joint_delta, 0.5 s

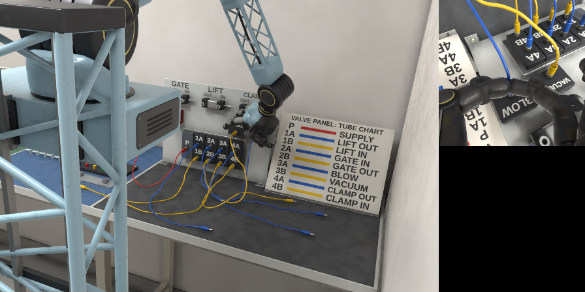R joints -3 63 -24 98 -69 -45 0, 855 -69 1055, 54 34 -77, 10 88 47, 0, tips 0 -14 158, 30 99 174, 0 4 161, -30 99 174. Torso joints 828. Camera -487 -442 1528, 88 33 -34, 37 -93 6

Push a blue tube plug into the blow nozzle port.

R501508503477510508502500t500511494i500500500m500482488r500501500
